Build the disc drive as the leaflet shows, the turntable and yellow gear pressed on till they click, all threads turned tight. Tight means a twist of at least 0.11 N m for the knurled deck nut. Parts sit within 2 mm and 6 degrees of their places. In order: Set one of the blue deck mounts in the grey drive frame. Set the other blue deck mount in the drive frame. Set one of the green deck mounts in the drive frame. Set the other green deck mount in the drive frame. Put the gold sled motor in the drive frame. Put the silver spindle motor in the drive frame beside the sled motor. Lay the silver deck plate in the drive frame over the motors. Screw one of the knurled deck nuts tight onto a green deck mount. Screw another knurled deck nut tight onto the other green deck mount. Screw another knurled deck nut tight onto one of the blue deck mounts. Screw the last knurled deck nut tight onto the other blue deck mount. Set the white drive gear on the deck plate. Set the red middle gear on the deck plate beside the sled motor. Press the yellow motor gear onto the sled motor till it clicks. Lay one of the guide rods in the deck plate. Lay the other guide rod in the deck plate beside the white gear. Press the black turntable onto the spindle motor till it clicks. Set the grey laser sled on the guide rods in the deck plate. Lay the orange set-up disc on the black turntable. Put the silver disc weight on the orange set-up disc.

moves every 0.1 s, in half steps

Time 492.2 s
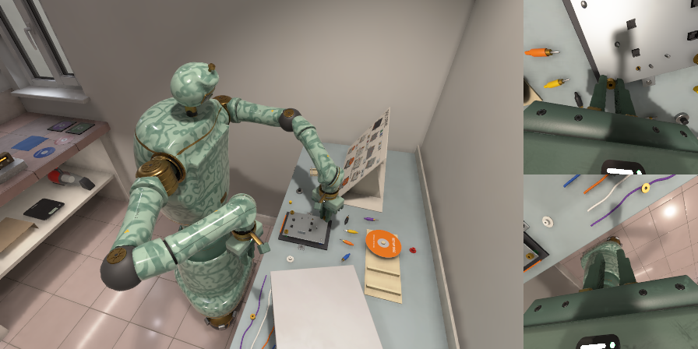C539 R484686371500600500441500419021e422632332 L553709429500600500433500574014e525633492

hold
L500502500500542500500
L500502500500586500500
L500502500500606500500
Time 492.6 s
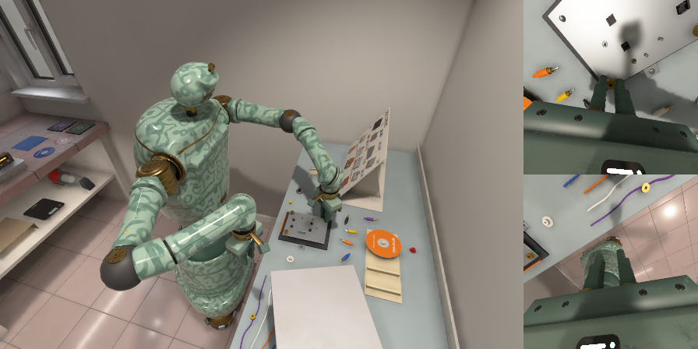C539 R484686371500600500441500419021e422632332 L553709429500600500467500594014e525635493

L500502500501608502500e499512503
L500502500501606502500
L500502500500606500500
L500502500500608500500
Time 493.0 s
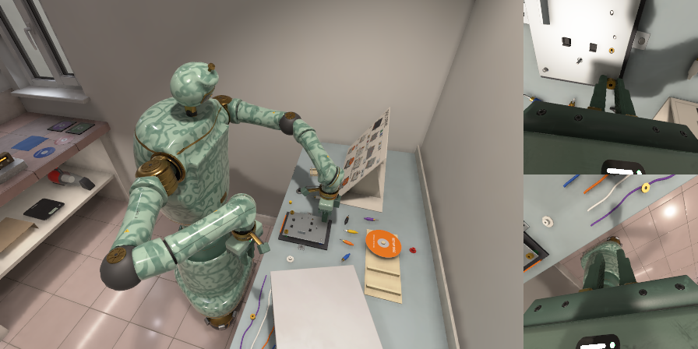C539 R484686371500600500441500419021e422631332 L553709429500600500543500590014e526638494

L500502500500608500500
L500502500500606500500
L500502500500606500500
L500502500500608500500
